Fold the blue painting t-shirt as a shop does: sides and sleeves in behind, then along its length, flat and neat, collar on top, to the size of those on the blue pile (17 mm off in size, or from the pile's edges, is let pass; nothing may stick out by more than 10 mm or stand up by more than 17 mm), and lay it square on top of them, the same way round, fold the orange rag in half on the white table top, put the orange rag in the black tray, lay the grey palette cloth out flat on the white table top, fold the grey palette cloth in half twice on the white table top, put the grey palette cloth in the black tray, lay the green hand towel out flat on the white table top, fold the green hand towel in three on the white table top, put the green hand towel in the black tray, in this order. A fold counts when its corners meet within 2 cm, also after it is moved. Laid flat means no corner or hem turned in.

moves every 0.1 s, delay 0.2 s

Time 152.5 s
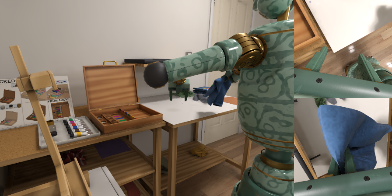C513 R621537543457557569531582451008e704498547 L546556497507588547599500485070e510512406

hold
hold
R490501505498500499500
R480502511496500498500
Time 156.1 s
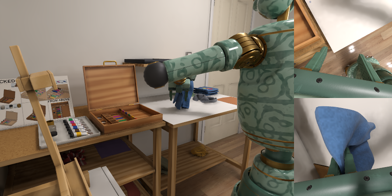C513 R567551576475588540547547425008e651500535 L546556497507588547599500485070e511512406

hold
hold
hold
hold
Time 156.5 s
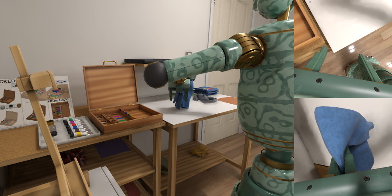C513 R567551576475588540547547425008e651500535 L546556497507588547599500485070e510512406

R501499500
hold
hold
hold
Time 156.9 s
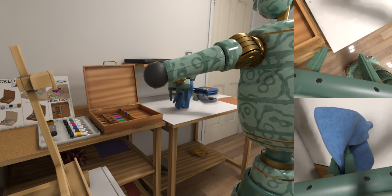C513 R567551576475588540547547425008e651500535 L546556497507588547599500485070e510512406

hold
hold
hold
hold
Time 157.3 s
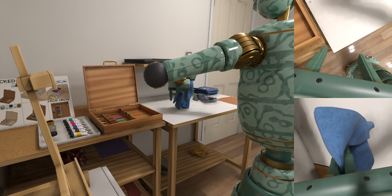C513 R567551576475588540547547425008e651500535 L546556497507588547599500485070e510512406

hold
hold
hold
hold
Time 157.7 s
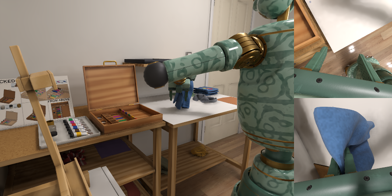C513 R567551576475588540547547425008e651500535 L546556497507588547599500485070e510512406

hold
hold
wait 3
R503504495501500501500
R506509491503500502500
